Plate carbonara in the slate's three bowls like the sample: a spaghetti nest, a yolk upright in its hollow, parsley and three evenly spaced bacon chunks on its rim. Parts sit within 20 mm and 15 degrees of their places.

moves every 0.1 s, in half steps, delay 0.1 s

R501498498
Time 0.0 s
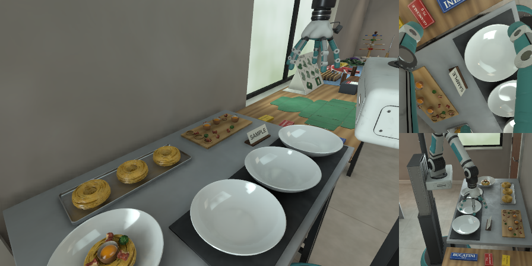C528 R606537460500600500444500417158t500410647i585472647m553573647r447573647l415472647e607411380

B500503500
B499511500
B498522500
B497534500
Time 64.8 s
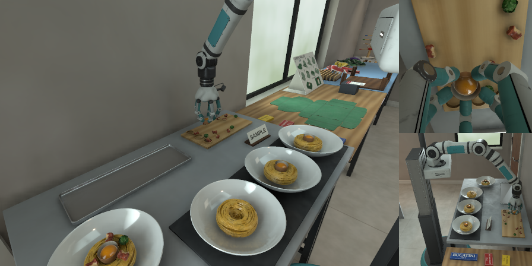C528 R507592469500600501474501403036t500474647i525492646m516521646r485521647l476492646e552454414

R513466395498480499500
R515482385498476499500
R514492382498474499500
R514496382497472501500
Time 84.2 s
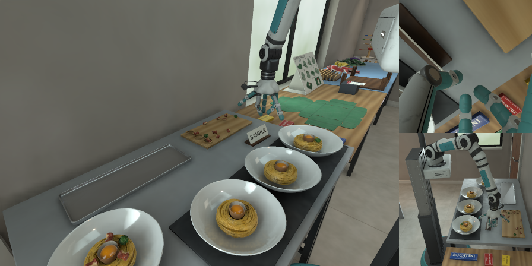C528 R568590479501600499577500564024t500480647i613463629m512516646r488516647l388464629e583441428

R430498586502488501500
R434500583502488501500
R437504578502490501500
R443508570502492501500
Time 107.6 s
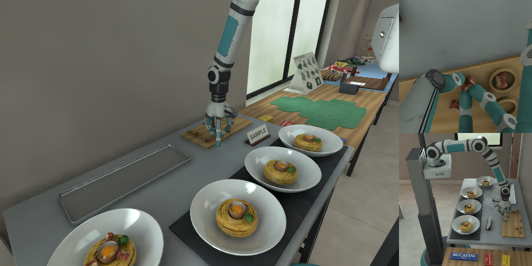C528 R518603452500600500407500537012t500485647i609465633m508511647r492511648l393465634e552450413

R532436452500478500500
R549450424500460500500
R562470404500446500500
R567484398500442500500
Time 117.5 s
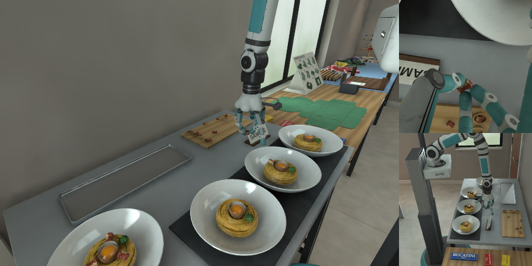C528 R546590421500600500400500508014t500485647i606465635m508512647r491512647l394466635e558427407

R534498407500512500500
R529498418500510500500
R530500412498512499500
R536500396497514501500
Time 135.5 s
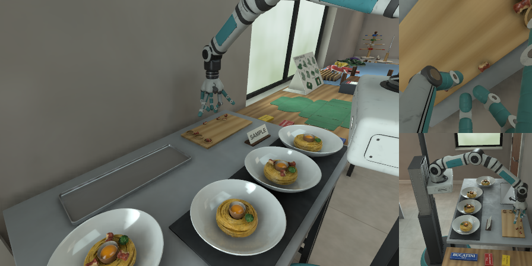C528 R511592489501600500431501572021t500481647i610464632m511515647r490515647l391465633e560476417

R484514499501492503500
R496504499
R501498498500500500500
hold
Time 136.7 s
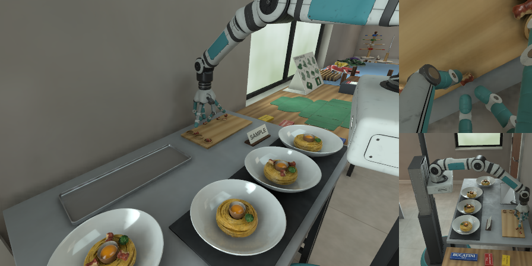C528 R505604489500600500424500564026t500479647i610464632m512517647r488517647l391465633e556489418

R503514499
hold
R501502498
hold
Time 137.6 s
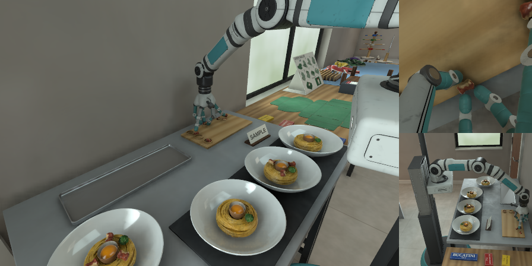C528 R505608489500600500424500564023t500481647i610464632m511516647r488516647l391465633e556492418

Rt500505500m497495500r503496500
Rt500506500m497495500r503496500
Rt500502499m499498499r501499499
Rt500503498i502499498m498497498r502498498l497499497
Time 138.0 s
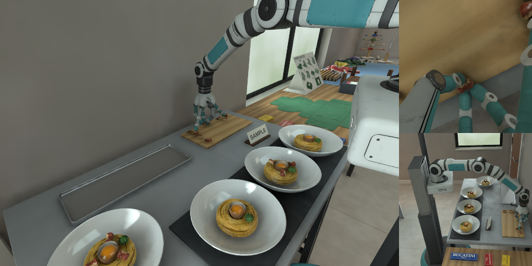C528 R505608489500600500424500564014t500485648i610464632m509512648r491513648l391465633e556492418

R503496499t500503497i501500499l498499498
R503476499i499500500l499500499
R505452496m498498498r501498499
R515434488
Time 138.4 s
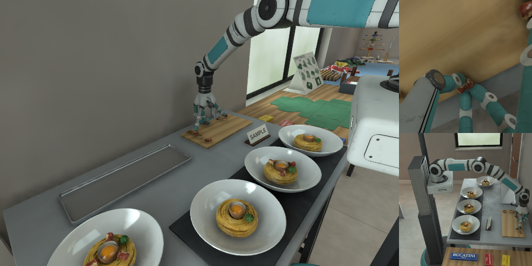C528 R505605489500600500424500564014t500485647i607465634m509512648r492512647l392465634e557488418

R532432478500498500500
R553442464500494500500
R573460448500490500500i504499497r500498499l498499498
R589476439500488500500
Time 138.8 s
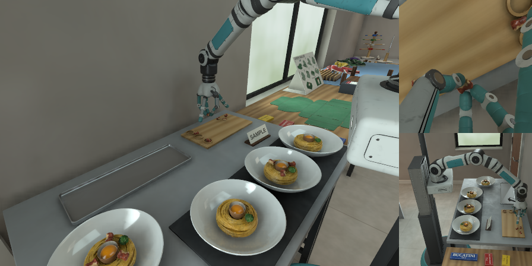C528 R511594484499600500422499563014t500485647i605466636m509512647r491512647l394466635e560473415

R598488433500486500500
R600496430498484499500
R600498430498484499500
R599500432498486499500m500497499r501498499
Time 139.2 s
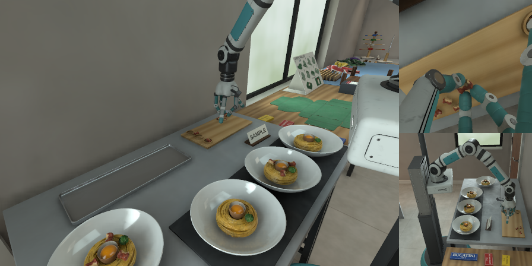C528 R530590471499600501416499555014t500485647i608465633m508512647r491512647l395466636e569455410

R600500430498486499500
R600500430499486497500
R599498432501486498500
R599498432500484500500
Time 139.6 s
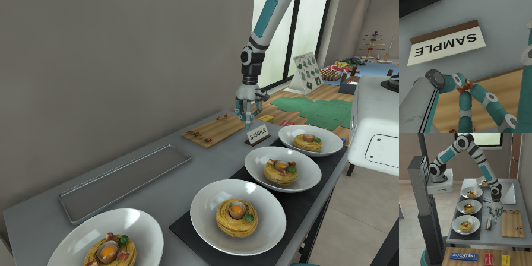C528 R552591456499600500411499545014t500485647i609465633m509512647r491512647l395466636e578443405

R599500432498484499500
R599500432498486499500
R599500432498486499500
R600500430498486499500
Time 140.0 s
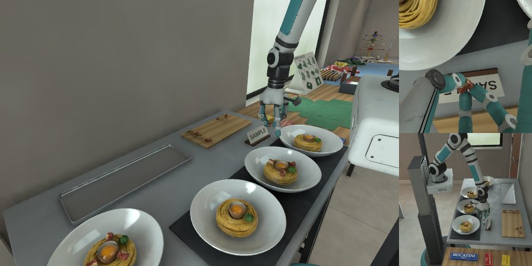C528 R575591440499600500406499534014t500485647i609465633m509512647r491512647l395466636e591434400

R599500432501486498500
R594504436501488498500
R586508440498492499500
R563514456498496499500
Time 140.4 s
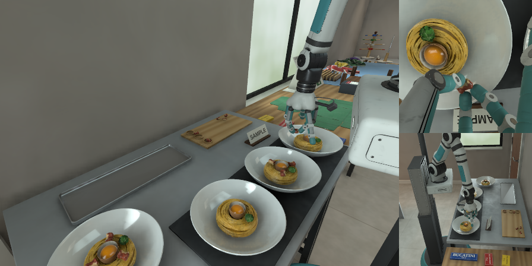C528 R595592426499600500403499525014t500485647i609465633m509512647r491512647l395466636e601431398

R541516472
R519512486
hold
hold
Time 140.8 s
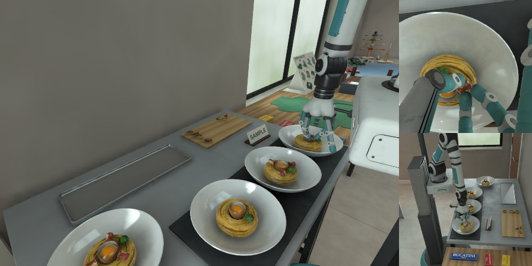C528 R603594421499600500403499524014t500485647i609465633m509512647r491512647l395466636e605432400

hold
hold
hold
R500500500
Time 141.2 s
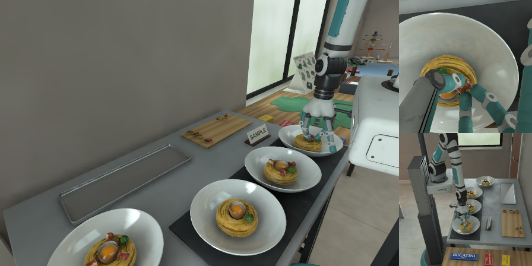C528 R603594421500600500403500524014t500485647i609465633m509512647r491512647l395466636e604432400

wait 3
R499502502
R498504503
R498514503
R500520500
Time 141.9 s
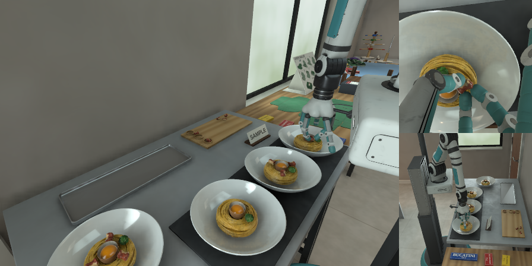C528 R602595422500600500403500524014t500485647i609465633m509512647r491512647l395466636e604434402

R501520498
R500514500
hold
hold
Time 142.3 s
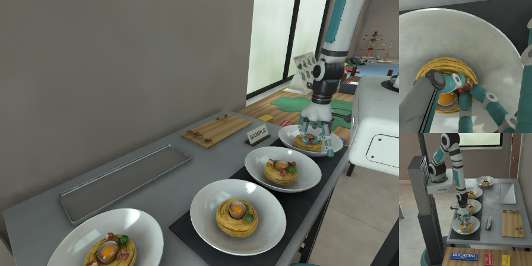C528 R602599422500600500403500524014t500485647i609465633m509512647r491512647l395466636e604436405

R501500498
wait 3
Rt500501499m499499499r500499499l498499499
Rt500499500m500499500r500499500l499500500
Rm500501500r500501500
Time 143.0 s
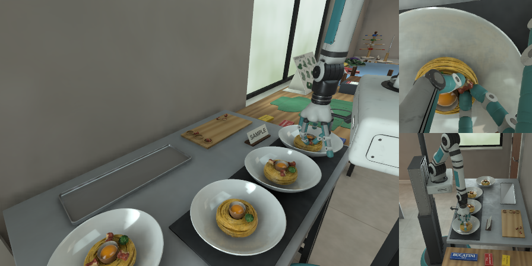C528 R602599422500600500403500524014t500485647i609465633m509512647r491512647l394466636e604436405

Rt500499500m501501500r499501500
Rt500499500r499501500l501500501
Rt500498500m502502500r499502500
Rt500497500m503503500r498502500
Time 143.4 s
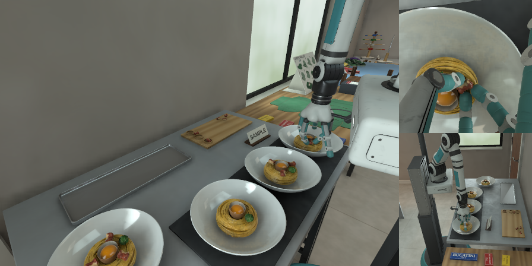C528 R602599422500600500403500524016t500484647i609465633m509513647r490513647l395466636e604436405

Rt500496500r498502500
Rm501502500r499501500
hold
R501486498
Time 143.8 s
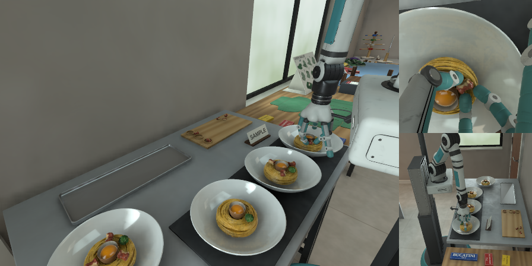C528 R602599422500600500403500524022t500481646i609465633m512515647r489515647l395466636e604436405

R501464498
R489454512t500501500i502499498l497499497
R469462532500494500500i503499497m500499500l495498495
R447478554500478500500i503499497l494498495
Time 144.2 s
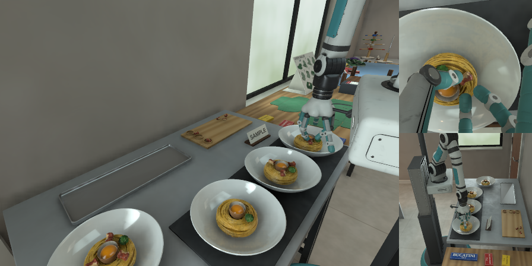C528 R601593424500600500403500523022t500480647i609465633m511516647r489515647l394465635e603431398

R432488572500458500500i504499497l495498495
R424494581500444500500l496499497
R420498583500436500500
R421498582502434501500
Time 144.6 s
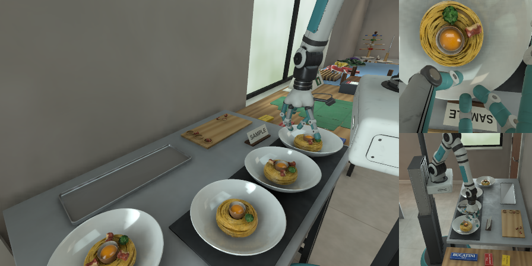C528 R588590437500600500400500497022t500481647i611464631m511515647r489515647l389464630e596433400

R422498583502432501500
R424498581501432503500
R424498581501434503500
R424498581502434501500
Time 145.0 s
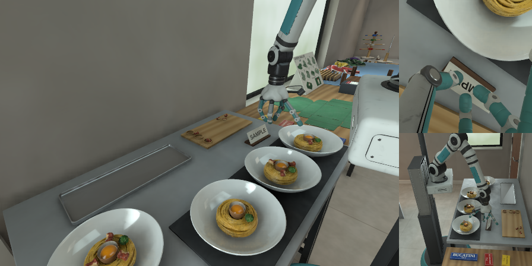C528 R569590457500600500417500444022t500481647i613464629m511515647r489515647l387463629e586442407

R424498581502434501500
R422498583502434501500
R422498583502432501500
R424498581502432501500
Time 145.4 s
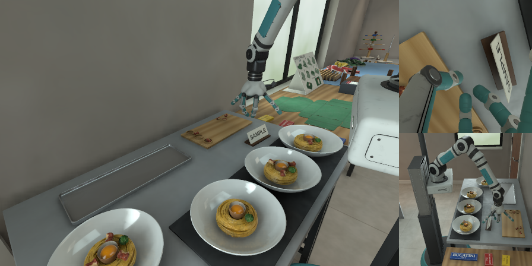C528 R554590473500600500448500415021t500481647i613464629m511515647r489515647l387463629e580450412

R422500580502434501500
R426502578502442501500
R432508572502454501500
R446514558502470501500
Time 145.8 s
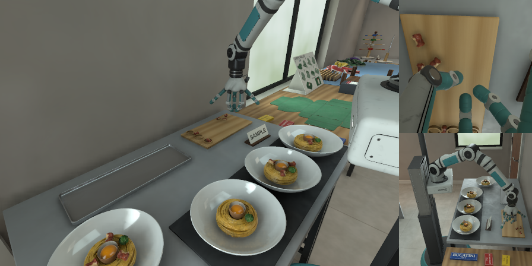C528 R538591490500600499493499400021t500481647i613464629m511515647r489515647l387463629e573464419

R465520537502486501500
R480516518
R494506506502500501500
hold
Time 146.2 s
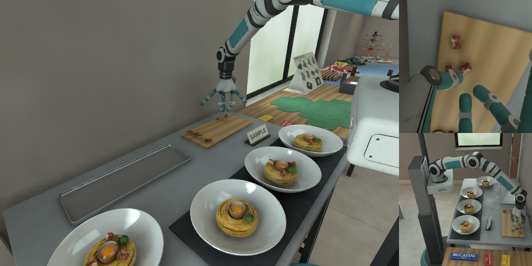C528 R529595499500600499507499400021t500481647i613464629m511515647r489515647l387463629e569477422

R501496498
hold
hold
hold
hold
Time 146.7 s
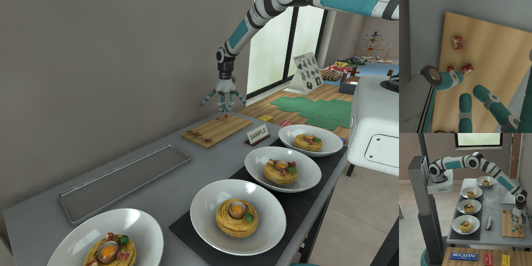C528 R529595499500600500507500400021t500481647i613464629m511515647r489515647l387463629e569478422

hold
R503510495t500498500m501502500r499502500
R504526493
R507538493
R506538494r499501500
R505534496
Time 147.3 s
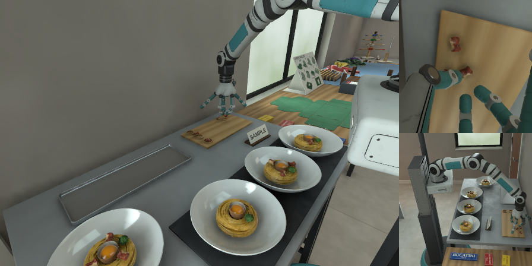C528 R530601499500600500507500400025t500479647i613464629m512516647r488517647l387463629e569481423

R502530497
R501522498
R501514498
hold
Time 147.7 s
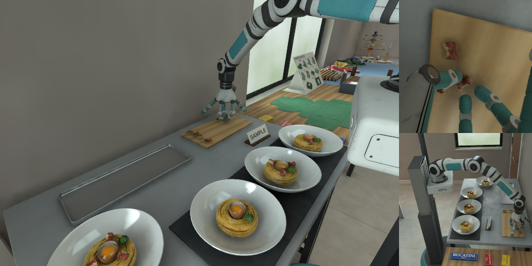C528 R530607498500600500507500400026t500479647i613464629m512517647r488517647l387463629e568485424

R501500498
hold
hold
Rt500502500m499498500r501499500
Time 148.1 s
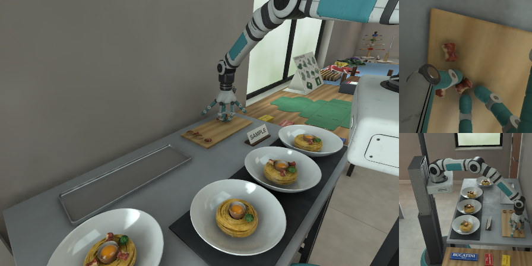C528 R530608498500600500507500400025t500479647i613464629m512517647r488517647l387463629e568486424

Rt500505500m497496500r503496500
hold
Rt500505500m496496500r503496500
Rt500505500m496495500r503496500
Rt500505500r503496500
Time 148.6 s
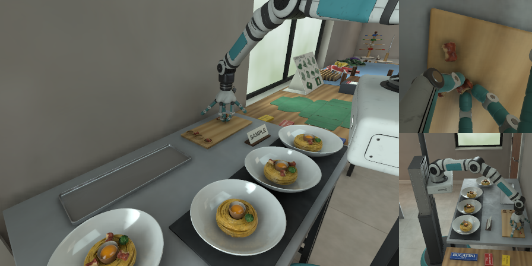C528 R530608498500600500507500400015t500485647i613464629m509513647r491513647l387463629e568485424

Rt500501499m499498499r501499499
Rt500503498i498501502m498497497r501498498l501500501
R501494498i496501504l503501502
R501474498i495502504m499498498l503501503
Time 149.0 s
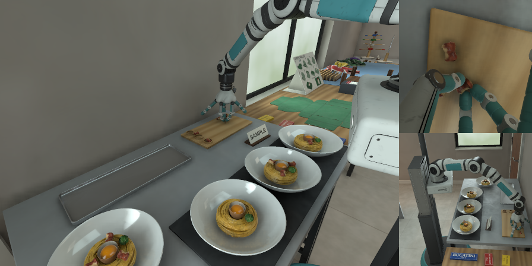C528 R530607498500600500507500400014t500485647i611464630m508512647r491512646l388464630e568485424

R502450497m499498499l503501503
R508434491500506500500l504501504
R521430483500516500500i498500501l502501502
R540442469500536500500
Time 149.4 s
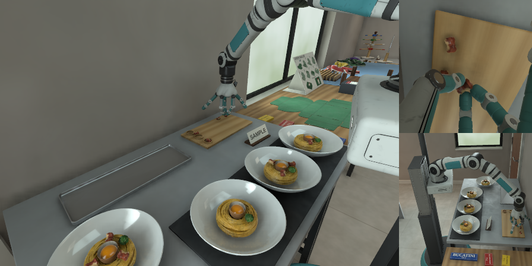C528 R531597497500600500504500400014t500485647i607466634m508512647r491512646l392465633e569478423

R557460454500556500500
R565478447498566499500
R563490449498566499500
R562498450498568499500
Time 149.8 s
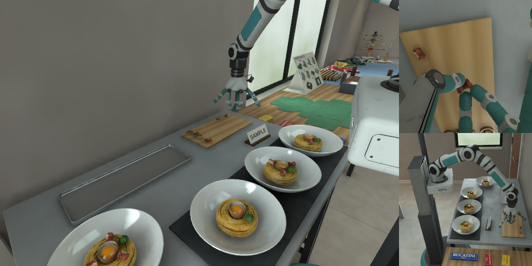C528 R544590487500600500459500409014t500485647i606465634m508512647r491512646l392465633e576460417

R563498449500568500500
R563498449500568500500
R563498449500570500500
R563500449497570501500
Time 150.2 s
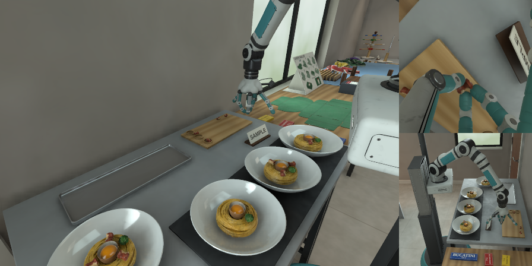C528 R558590477500600501419500441014t500485647i606465634m508512647r491512646l392465633e582451414

R566498448497570501500
R566498448498570499500
R567498447500572500500
R567500447500572500500
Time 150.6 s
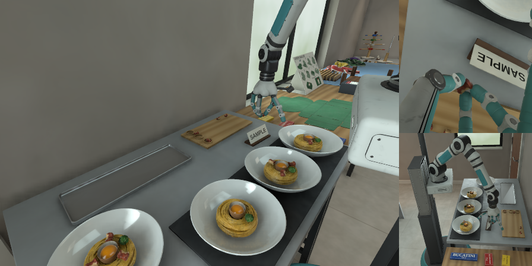C528 R570590467499600500402499483014t500485647i606465634m508512647r491512646l392465633e587445411

R567498447498574499500
R569498445498574499500
R569498445500574500500
R571500444500576500500
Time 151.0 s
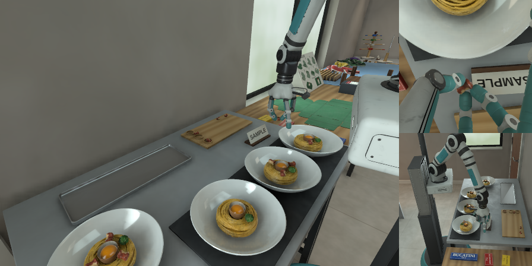C528 R586590455499600500410499543014t500485647i606465634m508512647r491512646l392465633e596438406

R572498443498578499500
R574498441498580499500
R575500439498578499500
R575504439500568500500i499500501m500497499r500499500
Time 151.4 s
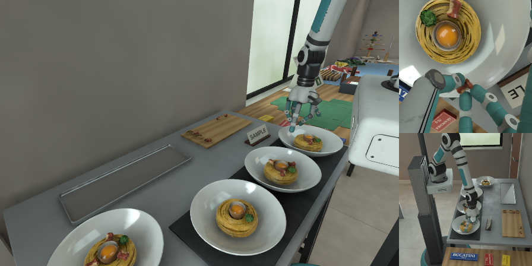C528 R602590442499600500448500585014t500485647i606465634m508512647r491512646l392465633e605434402

R571506444500554500500
R553512456498532499500
R532518474
R513514487
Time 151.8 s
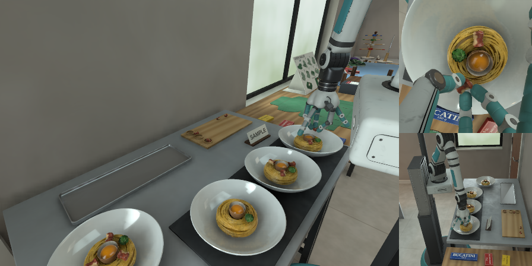C528 R613592434499600500472500596014t500485647i605465635m509512647r491513647l392465633e611433401

hold
hold
hold
R501502503500506500500
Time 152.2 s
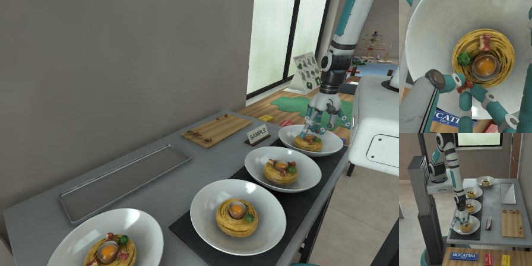C528 R614594433500600500472500596014t500485647i605465635m509512647r491513647l392465633e612434402

R502508504500510500500
R502516504
R500522500
R500520500
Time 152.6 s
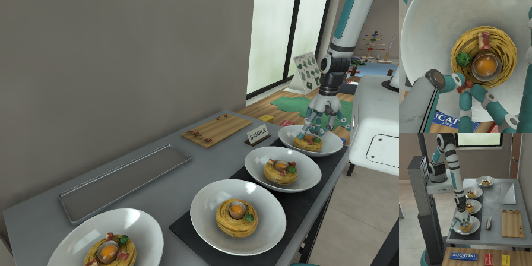C528 R614596434500600499476501597014t500485647i605465635m509512647r491513647l392465633e612436404

R501514498
R501506498
hold
hold
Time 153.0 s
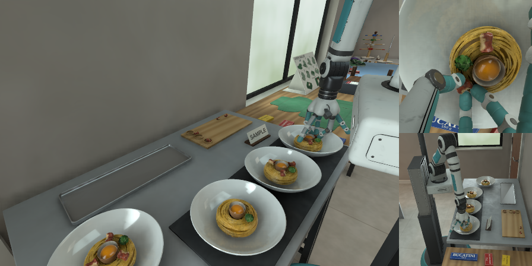C528 R614599434500600500476500597014t500485647i605465635m509512647r491513647l392465633e612438407

hold
Rt500503498m498498499r500498499
R498500499
hold
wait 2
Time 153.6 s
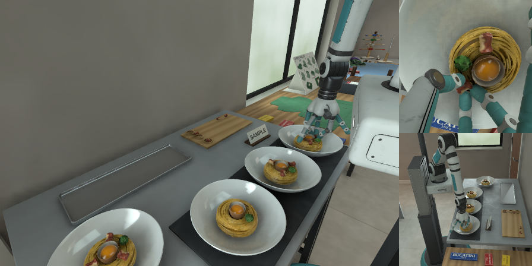C528 R614599434500600500476500597014t500485647i605465635m508512647r491512647l392465633e612438407

Rt500502500m500499500r500499500
Rt500500501m501500500r501500500
Rt500499500r500501500
Rm501501500r499501500
Rt500499499
Rt500498500m501502500r498501500
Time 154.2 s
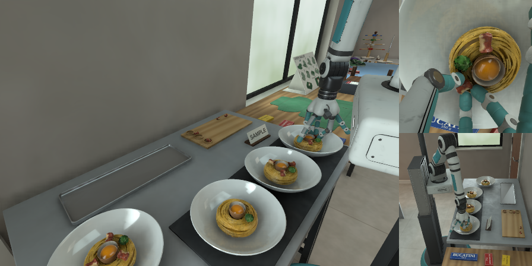C528 R614599434500600500476500597016t500484647i605465635m509513647r490513647l392465633e612438407

Rt500497500m502503500r498502500
Rt500498500
Rr500501500
Rm500501500
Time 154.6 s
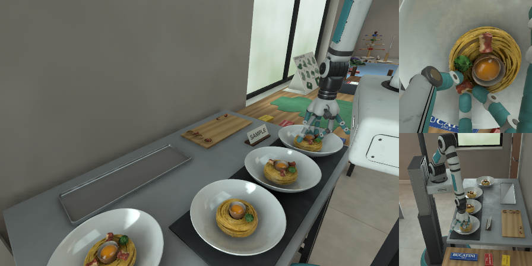C528 R614599434500600500476500597021t500482647i605465635m510515647r489515647l392465633e612438407

R501486498
R501464498
R488456511i503499497m501500500l498499498
R463464533502496501500i505499496l497499497
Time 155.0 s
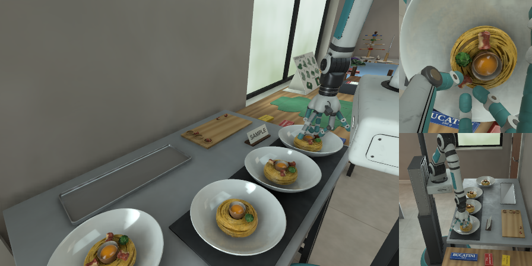C528 R614595434500600500476500597021t500482647i605465635m510516647r489515647l391465633e612436405

R439478558500488500500i506498495l497499497
R423488576500478500500i504499497l496499496
R414494584500470500500i503499497
R413498586500466500500
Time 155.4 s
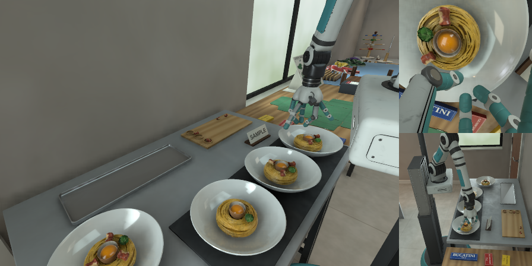C528 R598590449500600500462500592021t500482647i611464631m511515647r489515647l391465633e602436405

R414498584502466501500i502500499l497499498
R414498584502466501500
R414498584502464501500l496499496
R414498584502464501500l498499498
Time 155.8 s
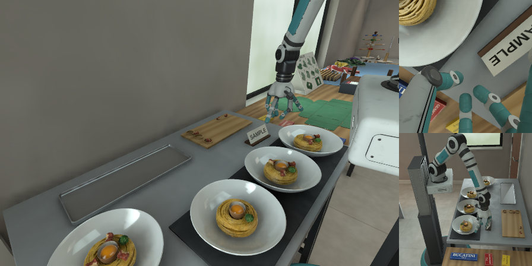C528 R579590468500600500440500580021t500482647i613463629m511515647r489515647l389464630e593444411

R414498584502466501500
R415498583502466501500
R415498583500466500500
R415498583500464500500
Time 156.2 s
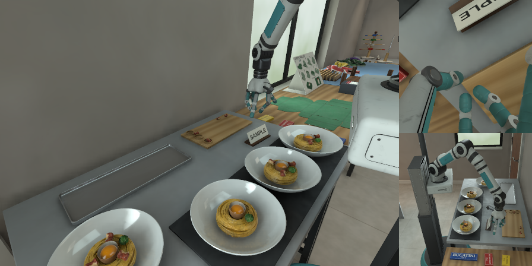C528 R561590486500600500421501562021t500482647i613464629m511515647r489515647l387463629e584456418

R415498583502466501500
R419498581501468503500
R425502575502472501500
R433508568503478502500
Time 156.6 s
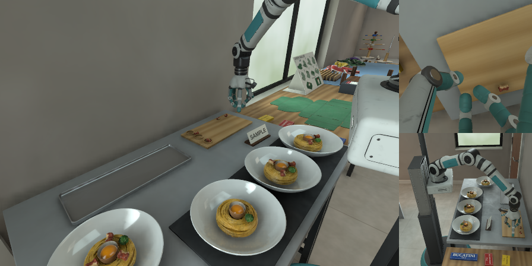C528 R545591501500600499410501543021t500482647i613464629m511515647r489515647l387463629e578468423

R444512554503486502500
R461518536502494501500
R479516520502498501500
R493508507
